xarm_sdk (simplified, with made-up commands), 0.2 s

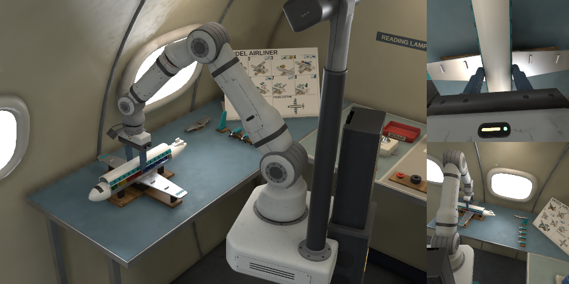R 581 -59 111, 0 0 -100, 95 -31 0, 54. Base. Camera -248 1312 1080, 32 -81 -49, -93 -37 0
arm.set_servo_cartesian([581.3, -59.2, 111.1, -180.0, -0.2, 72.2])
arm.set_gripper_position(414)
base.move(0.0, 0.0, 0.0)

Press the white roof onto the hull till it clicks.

arm.set_servo_cartesian([580.4, -59.4, 109.8, -180.0, -0.1, 72.1])
arm.set_gripper_position(345)
base.move(-0.1, 0.0, 0.0)
